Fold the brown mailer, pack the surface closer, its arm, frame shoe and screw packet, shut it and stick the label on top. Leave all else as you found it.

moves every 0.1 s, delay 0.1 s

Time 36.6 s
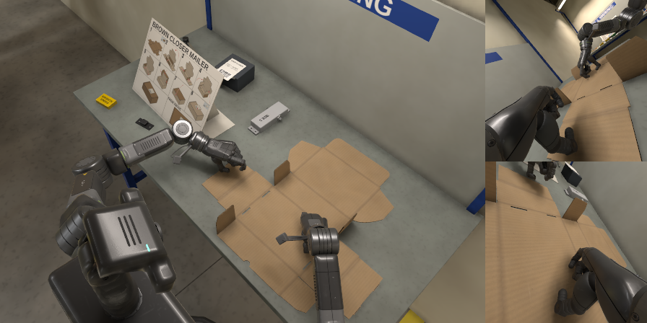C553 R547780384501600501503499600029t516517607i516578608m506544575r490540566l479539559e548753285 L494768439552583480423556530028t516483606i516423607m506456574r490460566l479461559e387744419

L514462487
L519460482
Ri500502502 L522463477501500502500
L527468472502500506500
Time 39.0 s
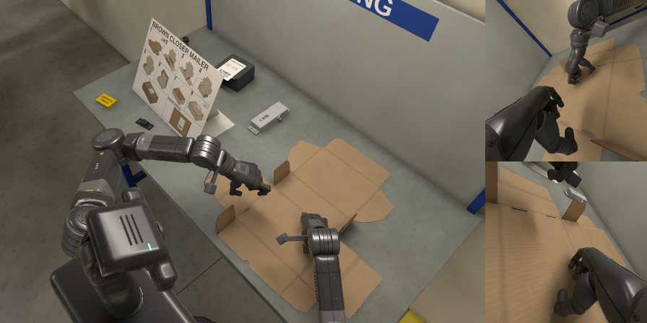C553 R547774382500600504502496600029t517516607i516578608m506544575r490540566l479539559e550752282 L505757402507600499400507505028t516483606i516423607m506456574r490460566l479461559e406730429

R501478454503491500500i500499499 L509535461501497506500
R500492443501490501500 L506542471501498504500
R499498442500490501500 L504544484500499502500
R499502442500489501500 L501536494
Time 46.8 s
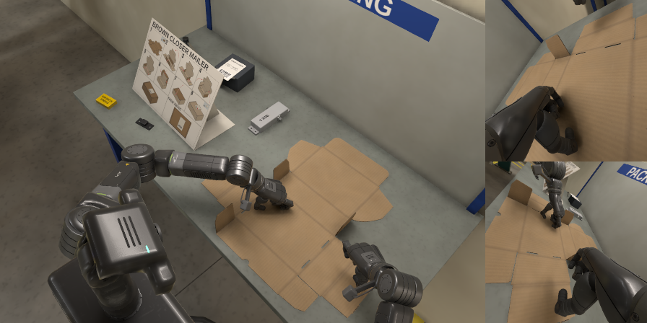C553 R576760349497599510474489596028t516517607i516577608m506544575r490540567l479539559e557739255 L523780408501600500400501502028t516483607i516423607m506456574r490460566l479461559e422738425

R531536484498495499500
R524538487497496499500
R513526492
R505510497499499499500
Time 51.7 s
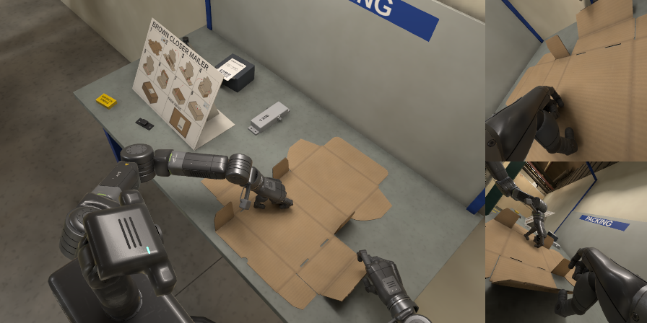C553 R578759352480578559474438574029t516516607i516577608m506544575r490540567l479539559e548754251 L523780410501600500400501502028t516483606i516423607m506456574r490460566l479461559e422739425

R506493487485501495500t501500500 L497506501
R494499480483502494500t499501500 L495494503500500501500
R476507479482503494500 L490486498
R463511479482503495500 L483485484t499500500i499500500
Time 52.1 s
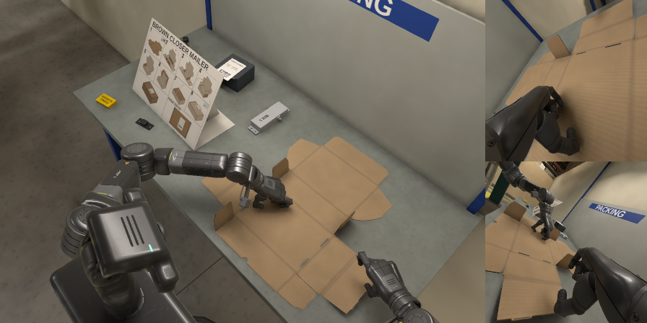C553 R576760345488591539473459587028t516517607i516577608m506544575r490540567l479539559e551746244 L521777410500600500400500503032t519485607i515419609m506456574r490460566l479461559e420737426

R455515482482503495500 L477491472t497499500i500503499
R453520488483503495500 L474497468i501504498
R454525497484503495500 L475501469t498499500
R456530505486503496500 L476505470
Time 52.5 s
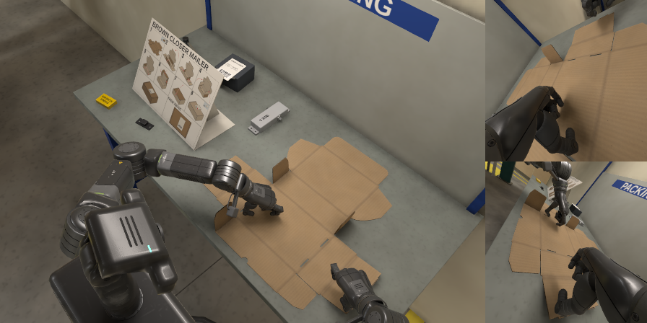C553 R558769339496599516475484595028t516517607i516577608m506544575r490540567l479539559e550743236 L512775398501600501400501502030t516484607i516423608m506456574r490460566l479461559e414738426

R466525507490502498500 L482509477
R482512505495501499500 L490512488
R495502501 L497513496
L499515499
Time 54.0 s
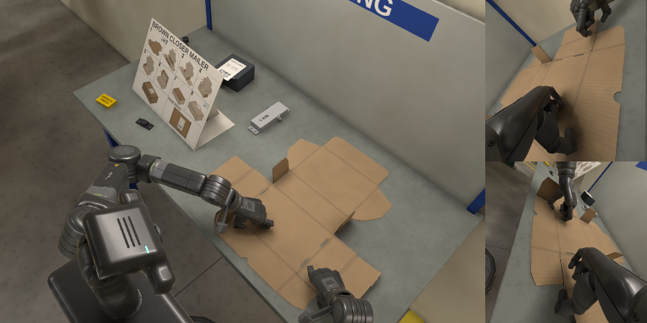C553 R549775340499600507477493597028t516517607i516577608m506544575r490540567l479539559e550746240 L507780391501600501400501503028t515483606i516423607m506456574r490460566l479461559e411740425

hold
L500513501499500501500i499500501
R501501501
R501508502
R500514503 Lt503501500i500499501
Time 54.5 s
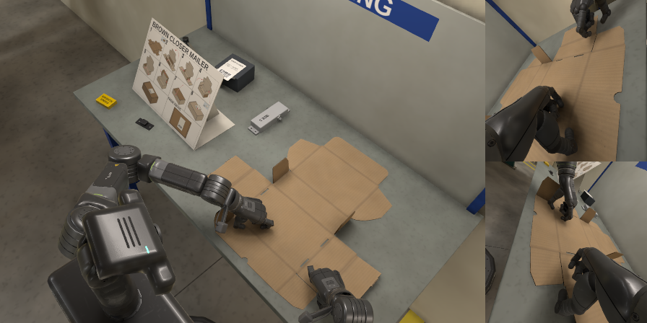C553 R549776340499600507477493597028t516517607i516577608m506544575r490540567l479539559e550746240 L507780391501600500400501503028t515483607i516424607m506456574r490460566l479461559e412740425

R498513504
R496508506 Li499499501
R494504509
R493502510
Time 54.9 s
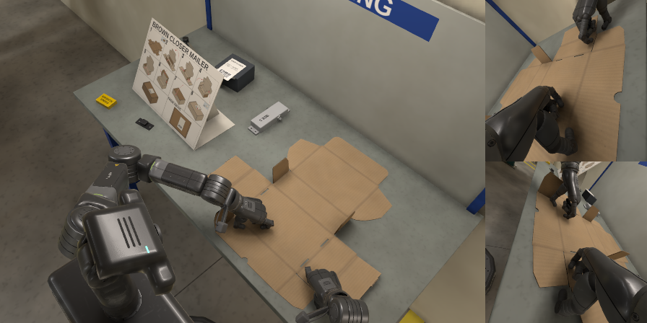C553 R547780342499600507477493597028t516517607i516577608m506544575r490540567l479539559e549748241 L507780392501600501400501503028t516483607i516424607m506456574r490460566l479461559e412740425

R495501507
R497501505501500501500
R498500503508500503500 Li499498502
R498498502514500504500t502502499
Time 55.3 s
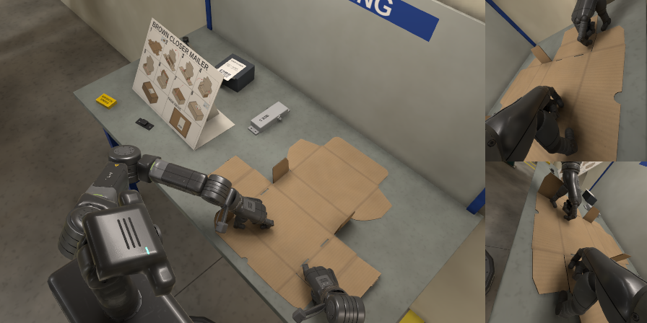C553 R546779343498599511477489597030t514515607i516577608m506544575r490540567l479539559e548749241 L507780392500600501400500503028t516483607i516424607m506456574r490460566l479461559e412740425

R499498502511500503500t503503499 Lt503500500
hold
Rt504503498 Li499497502
Rt504504498
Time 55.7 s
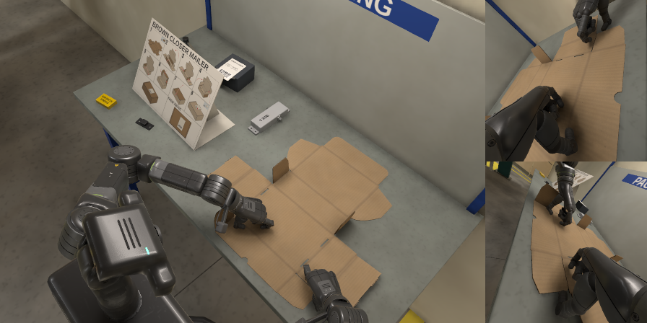C553 R547779343496598520476480595030t515515607i516577608m506544575r490540567l479539559e546749237 L507780392501600501400501503028t516483607i516424607m506456574r490460566l479461559e411740425

hold
R497500505502501501500t504504498
R497499505504501502500
R497498505505500502500 Li499496502
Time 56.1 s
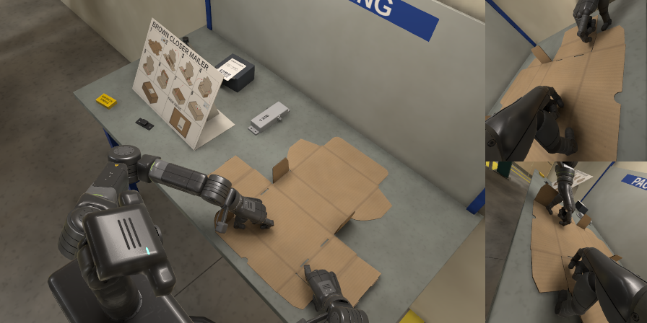C553 R547779343496598522477478595029t515516607i516577608m506544575r490540567l479539559e546749236 L507780392501600501400501503028t516483606i516424607m506456574r490460566l479461559e411740425

R497497505505500502500
R496496505506501502500
R496494505508501503500t504504497
R495491505512500504500t504505497 Li499495502
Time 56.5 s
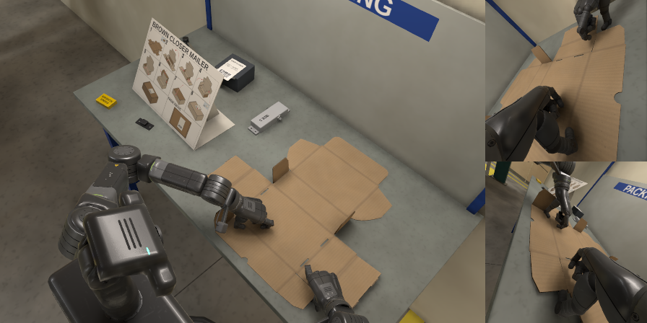C553 R547777343494595529477470593029t515516607i516577608m506544575r490540567l479539559e544749233 L507780392501600501400501503028t516483606i516424607m506456574r490460566l479461559e411740425

R495486505516500505500
R494483506518500505500
R493481507517501505500
R491481509514501505500 Lt503501501
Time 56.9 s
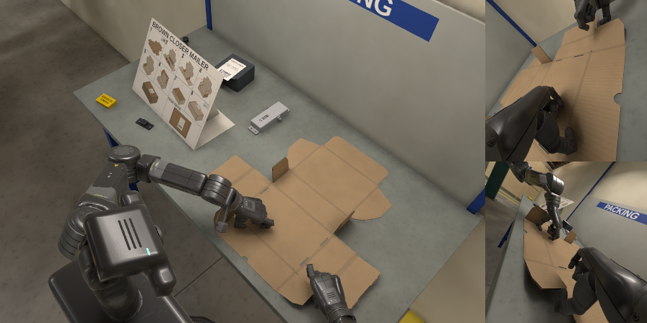C553 R546769344489586550479449583026t516519606i516577608m506544575r490540567l479539559e540750227 L507780392501600501400501503028t516483606i516423607m506456574r490460566l479461559e411740425

R489481511512500504500
R485486517t503499500 Lt503502501
R480492524499501501500t503497501
R475498529491500499500t502495502 Li499495503
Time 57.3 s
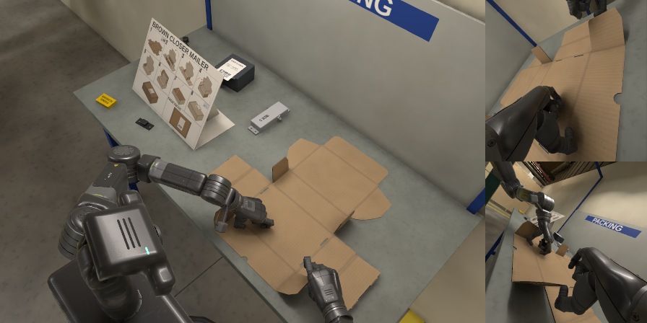C553 R541761349487581558481441578021t517524603i516577608m506544575r490540567l479539559e541751230 L507780392501600501400501502028t516482607i516423607m506456574r490460566l479461559e411740425

R473503531487500498500t502493502
R473509532486500497500t501489503
R474505532489501497500t500495501
R475513528491501497500t499496501 Lt503502501
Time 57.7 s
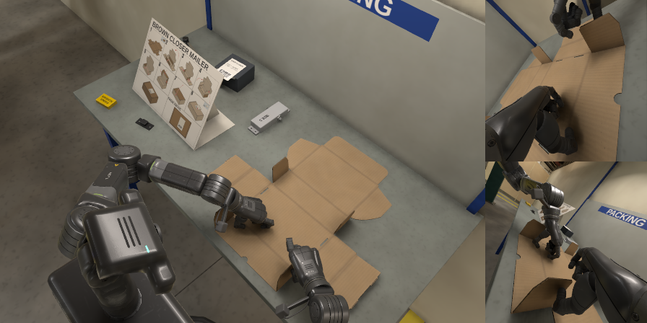C553 R530763361489590542479457588028t519516607i516577608m506544575r490540567l479539559e546755247 L507780392501600500400501503028t516483607i516423607m506456574r490460566l479461559e411740425

R478522525494501498500t498497500
R484527519
R490527512t498500499 Lt503503500
R495521506500500500500
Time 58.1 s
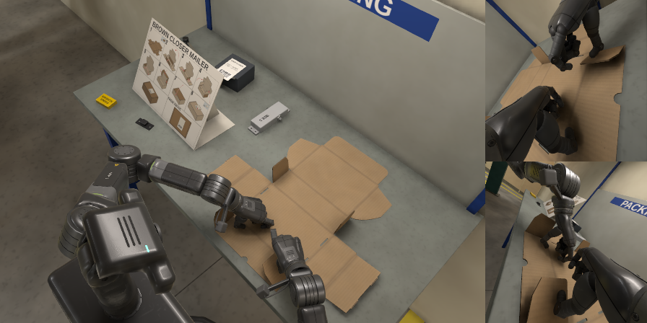C553 R522773369491593537479462590031t517514607i516577608m506544575r490540567l479539559e543761257 L507780392501600500400501503028t516483607i516423607m506456574r490460566l479461559e411740425

R499511503t499501499
R502493500498500499500 Lt503503501
R503473498494500499500
R506455497492500498500t500500499 L499506499
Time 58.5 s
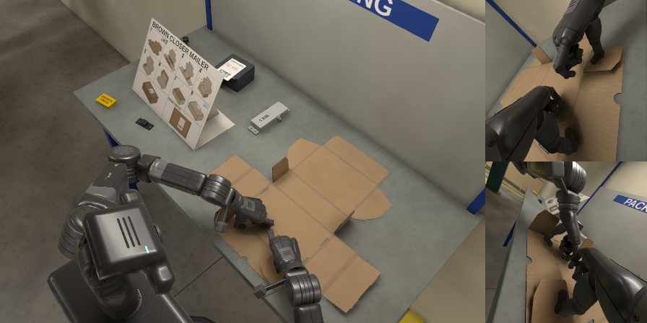C553 R522771369492594533478466591029t516516607i516577608m506544575r490540567l479539559e544760259 L507780392501600500400501503028t516483606i516423607m506456574r490460566l479461559e411740425

R509449496491501498500 L499494499
R520459496490502498500t500501500 L504486506
R534474497491504499500 L514485518t499500500i499498501
R546487496492505499500 L521491527t498498499i501503498
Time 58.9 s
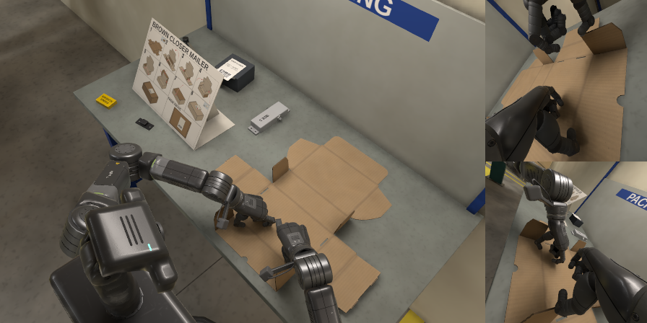C553 R531754367496598521480479596028t516517607i516577608m506544575r490540567l479539559e553749267 L509776395500600500400500503033t519485607i515418610m506456574r490460566l479461559e413738426

R550494493494504499500 L524497530i501504497
R550498488 L524501531i501504498
R548501482499499500500 L523504530t499500500
R546503478501497500500 L517507523t499500500
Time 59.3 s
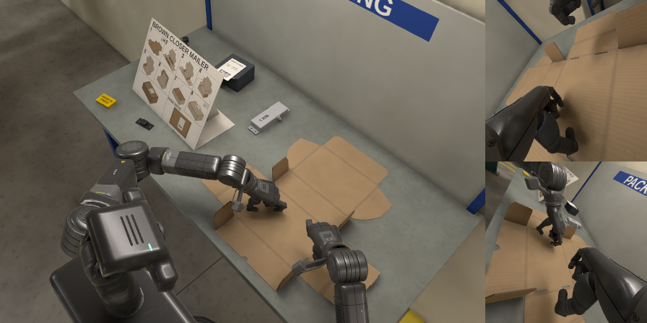C553 R551753362497599515483484597028t516517607i516577608m506544575r490540567l479539559e556744263 L519776408499600500400499503029t517483607i516423608m506456574r490460566l479461559e419737426

R545503475502496500500 L508510511
R545504475503496500500 L501512503
R545503475503496500500 L499513499
R543508477504496501500 L499511499
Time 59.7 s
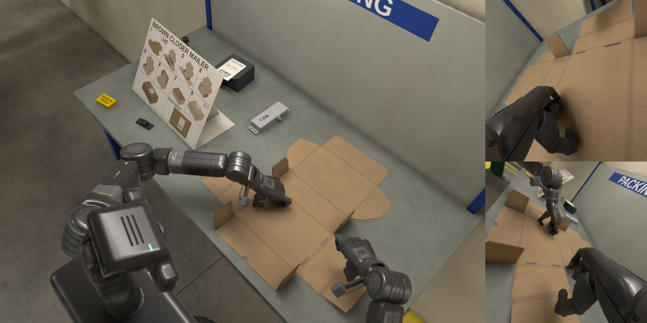C553 R570755352495598519477481595028t516517607i516577608m506544575r490540567l479539559e556741254 L522780411500600500400501503028t516483607i516423607m506456574r490460566l479461559e421738425

R542517479506495501500
R536529484509495502500
R527540490513495504500 L499511500
R516537496511496504500
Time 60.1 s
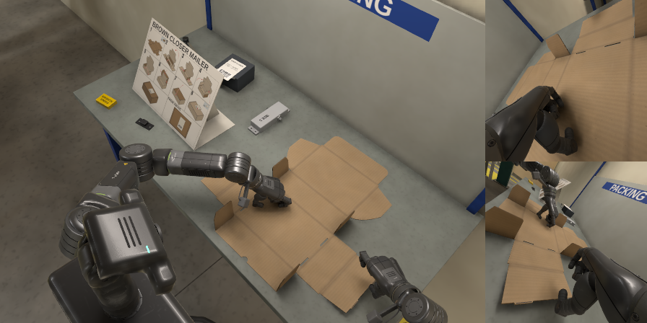C553 R584765345490594531472467590028t516517607i516577608m506544575r490540567l479539559e553746251 L522780411501600500400501502028t516483606i516423607m506456574r490460566l479461559e421738425

R507520499506498501500
hold
Lt501500500
Li500499501
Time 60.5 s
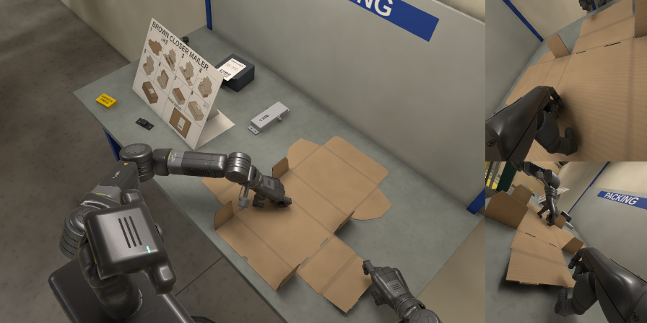C553 R586770345488592536471462588028t516517607i516577608m506544575r490540567l479539559e552749252 L522780411500600500400500502028t516483606i516423607m506456574r490460566l479461559e421738425

R500500501
hold
R500500501
R499500501 Lt501501501
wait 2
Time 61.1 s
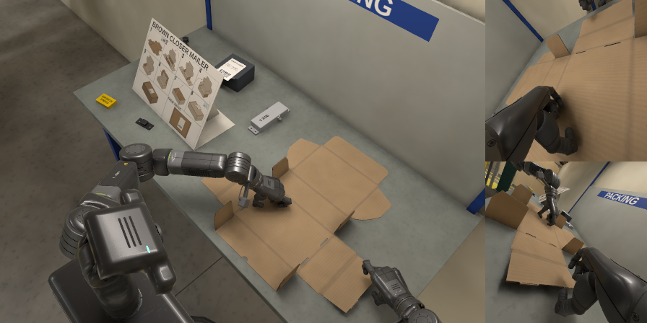C553 R585770345489593536470462588028t516517607i516577608m506544575r490540567l479539559e552749251 L522780411500600500400500503028t516483607i516423607m506456574r490460566l479461559e421738425

hold
R499514503492500498500 Li499499502
R497526506486500496500
R495522508488500496500
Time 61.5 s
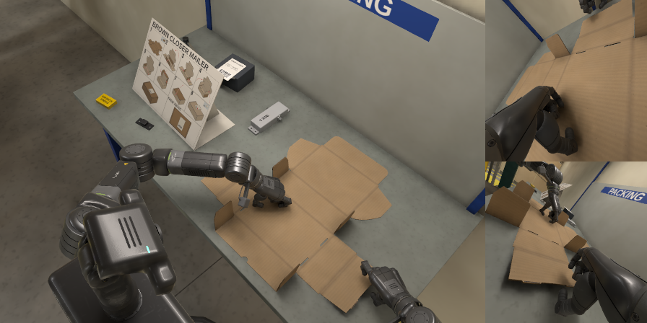C553 R585776345491596527470472591028t516517607i516577608m506544575r490540567l479539559e552748253 L522780411501600500400501503028t516483607i516424607m506456574r490460566l479461559e421738425

R495510508
R492502510500500500500
R490499512503500501500 Lt501500500i499498501
R489497512509500503500
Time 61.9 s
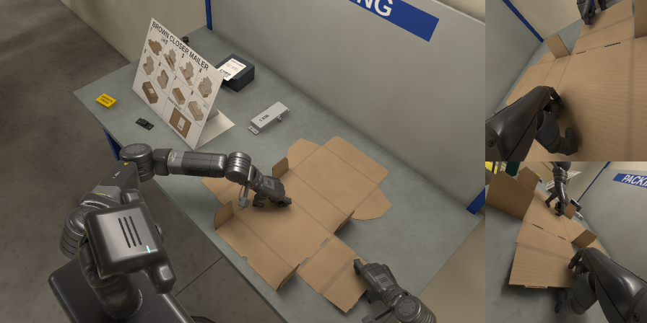C553 R582778349492597524469475592028t516517607i516577608m506544575r490540567l479539559e552750255 L522780411501600500400501503028t516483607i516424608m506456574r490460566l479461559e421738425

R490495510514500505500
R492493508517500506500 Li499498501
R493491506517500506500
R494490507514500505500t501500500
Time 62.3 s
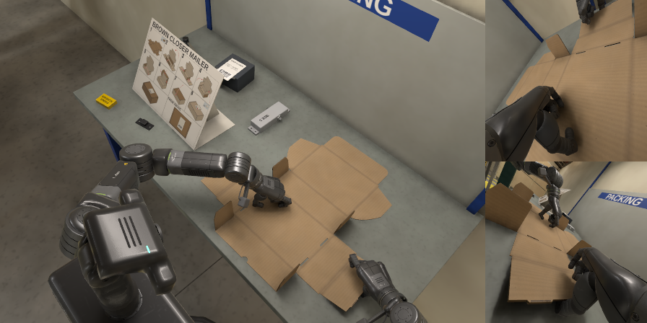C553 R578775353485588545472453584028t515517607i516577608m506544575r490540567l479539559e547755254 L522780411501600500400501503028t516483607i516424607m506456574r490460566l479461559e421738425

R493489508511500504500
R494485507 Li499497501
R494480507502500501500
R491470511e507491500
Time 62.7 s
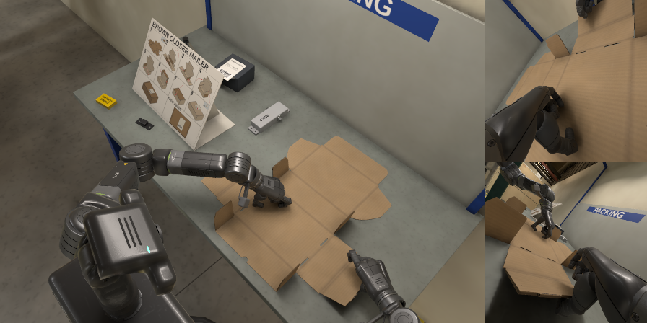C553 R575769355482583553474444579028t516517607i516577608m506544575r490540567l479539559e546757254 L522780411501600500400501503028t516483607i516423607m506456574r490460566l479461559e421738425

R487463515t501500499e510488503
R483461520
R479464524498500499500l500500501
R474468530494500498500t501501499
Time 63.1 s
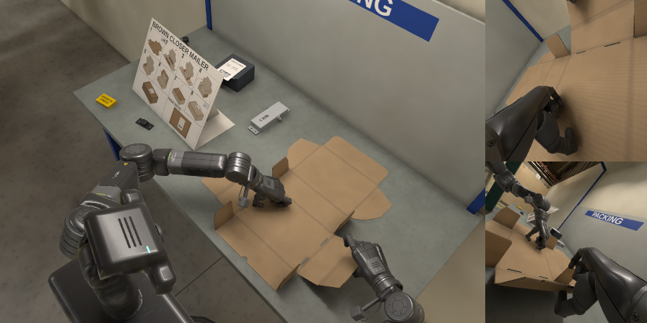C553 R569753362483584552473445579029t516516607i516577608m506544575r490540567l479539559e551752257 L522780411501600501400500503028t516483607i516423607m506456574r490460566l479461559e421738425

R471474533490500498500 Lt502501500i499497502
R472480532490501498500
R476485528491501498500t502502498
R487491517495501499500t502503498r500500499
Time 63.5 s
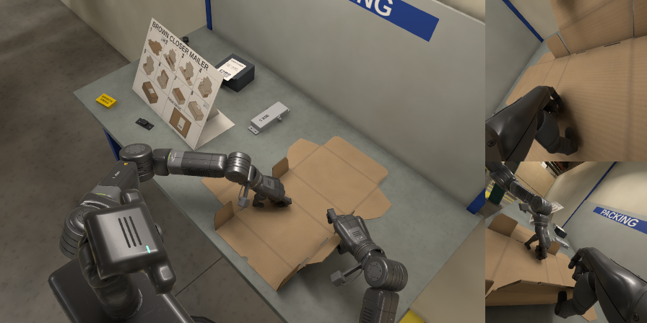C553 R558745374487591540471458586030t516515608i516577608m506544575r490540567l479539560e555745268 L522780411501600500400501503028t516483606i516423607m506456574r490460566l479461559e421738425

R498495504498500500500t502504497
R515496485498500500500
R529493470496501500500t502504497
R531490465494504499500t502503497
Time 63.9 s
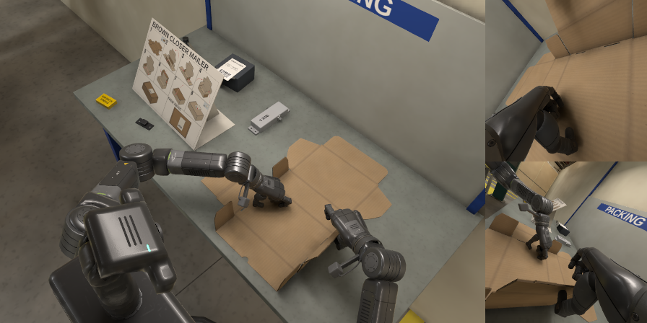C553 R562743369488592536471462588027t517518606i516577608m506544575r490541566l479539560e557742266 L522780411501600500400501503028t516483606i516423607m506456574r490460566l479461559e421738425

R523490469492507498500t500501499
R506488481491511498500t499499500
R490488490490513498500t499497501
R472493492491507495500t499497501
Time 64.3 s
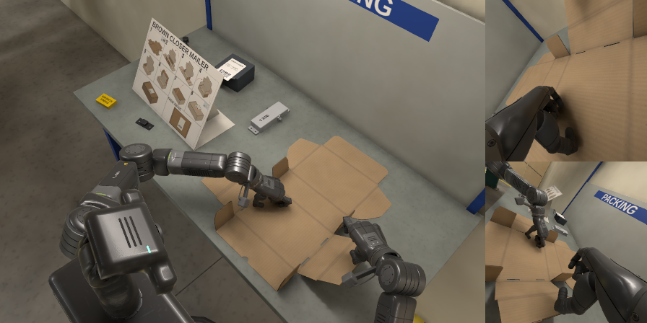C553 R566739360495596526482473595026t517519606i516577608m506544575r490540566l479539560e559736260 L522780411501600500400501503028t516483606i516423607m506456574r490460566l479461559e421738425

R462501489492499492500
R460508487493490491500 Lt501501501
R464511488495485492500
R465513488496482493500 Lt501502501
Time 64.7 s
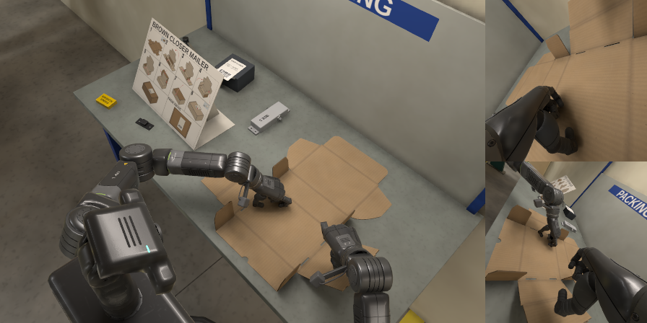C553 R551741354505598517471485594028t516517607i516577608m506544575r490540566l479539560e560735257 L522780411501600500400501503028t516483607i516423607m506456574r490460566l479461559e421738425

R465514489497482493500
R465514488497482493500
R465514488496483493500e500500499
R465513488496483493500
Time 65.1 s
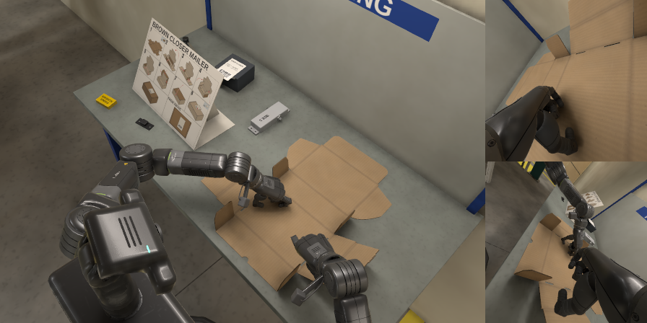C553 R536747349512598515447494584028t516517607i516577608m506544575r490540566l479539560e559736257 L522780411501600500400501503028t516483607i516423607m506456574r490460566l479461559e421738425

R468512489497484494500
R480508494498489496500 Lt501502500
hold
R500500501
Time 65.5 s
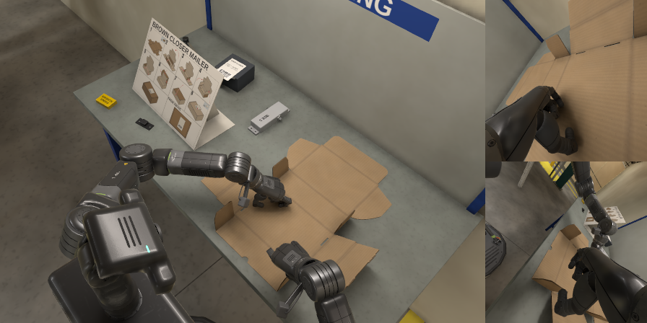C553 R527750346516598514434500575028t516517607i516577608m506544575r490540566l479539560e559737258 L522780411501600500400501503028t516483607i516423607m506456574r490460566l479461559e421738425

Li499497502
hold
R502506501t500505500i500495500 L498505500
R502518501 L498493502
R502526501i501495500 L503486496
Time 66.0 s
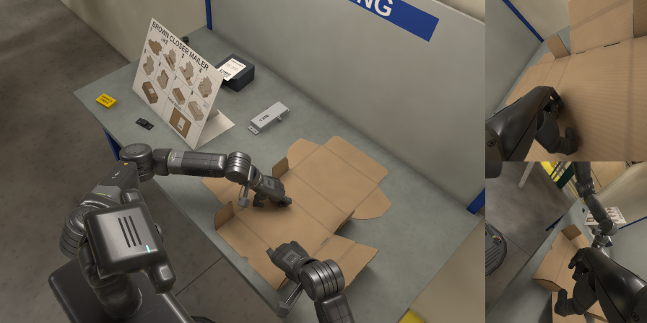C553 R528752346516598514434500575025t516519607i516574608m506544575r490540566l479539560e558738257 L522779411500600500400500503029t517484607i516423608m506456574r490460566l479461559e421738425

R500528500t500503500 L514485483t499500500i500499500
R499527499 L522491470t499499500i500502499
R499526499t500499499i500498499l500500499 L524496467i500503498e530501492
R499520499t501506498i501491497m500500497r500500498l500500498 L524501467e530502491
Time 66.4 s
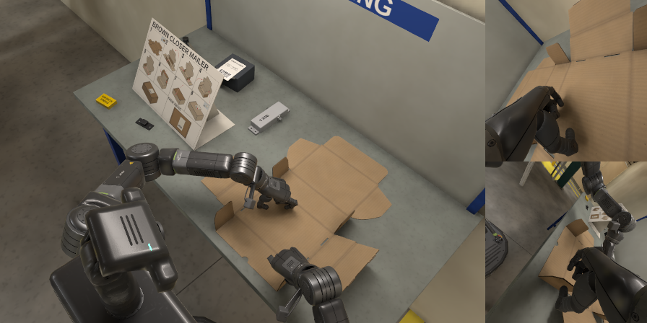C553 R528763346515598514434500575019t516523607i517571608m506544575r490540566l479539560e555743253 L528775403500600500400500503030t516484607i516421609m506456574r490460566l479461559e430738423

R499510499t501500500i500498500m500500499r499500500l500500499 L524504468i500501499
Rt501507499i501494499m500500498r500500499l501500499 L518508475
Rt500498501i499505502m500500502r500500501l500500501 L509510487
R498499500 L501513496
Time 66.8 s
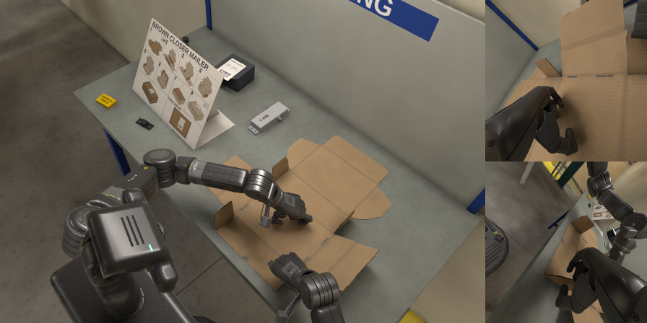C553 R528768346515598514434500575013t517527606i518565606m506544573r490540565l479539559e555744252 L537778392500600500400500503029t516484607i516423607m506456574r490460566l479461559e439740419

Rr500500501l500500501 L498514500
L498512500
Rt500499500
hold
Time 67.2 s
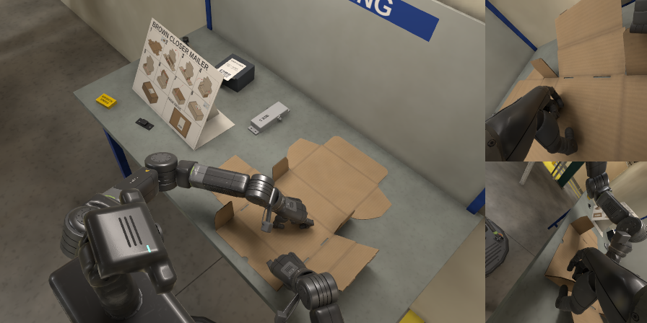C553 R527767346516598514434500575018t517524606i517570608m506544575r490540566l478539560e555744252 L537780392501600500400501503028t516483606i516423607m506456574r490460566l479461559e439741419

L499512501t501501500i500500501
hold
Rt500503500i500497500
Rt501505500i501495500 Li500500501
Ri501495500
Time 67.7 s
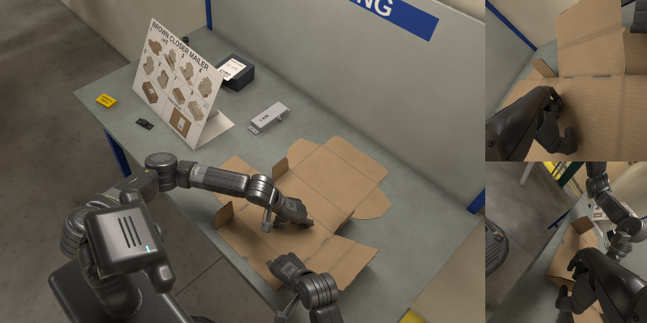C553 R528767346516598514434500575017t517525606i517569608m506544575r490540566l478539560e555744252 L537780392501600500400501503028t516483606i516423607m506456574r490460566l479461559e439741419

Ri501495500
Ri500495500
Rt500501500i500495500
Rt500502500i501495500
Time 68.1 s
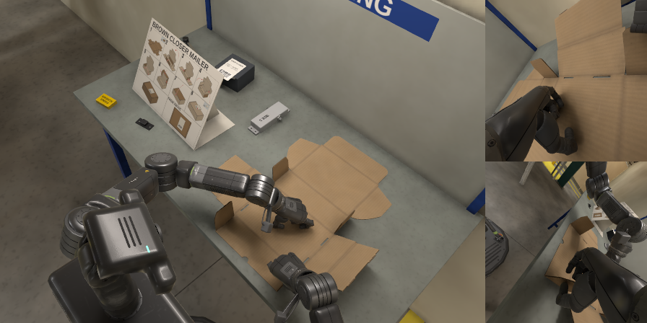C553 R528767346516598514434500575009t518529606i518563608m506544575r490540566l478539560e555744252 L537780392501600500400501503028t516483606i516423607m506456574r490460566l479461559e439741419

Rt500504500i501495500 Lt502501501i500500502
Rt500504500i501495500
Rt500504500i500495500 Lt502502501
Rt500499500i500495500
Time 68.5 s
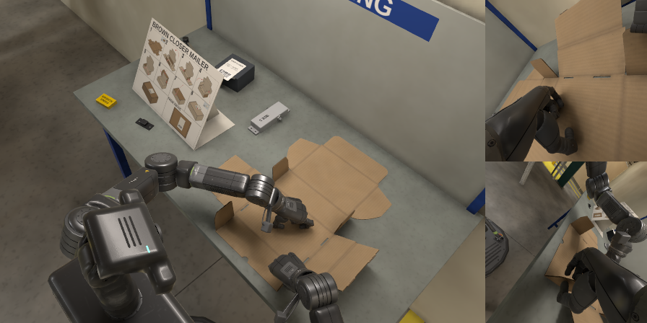C553 R528767346516598514434500575003t518532607i519557608m506544575r490540566l478539560e555744252 L537780392501600500400501503028t516483607i516424607m506456574r490460566l479461559e439741419

Ri501495500 Li499499501
Rt500505497i501496497m500500499r500500499l500500499
Rt501515493i502489492m500500497r500500497l501500497
Rt503523487i504483486 Lt502501500
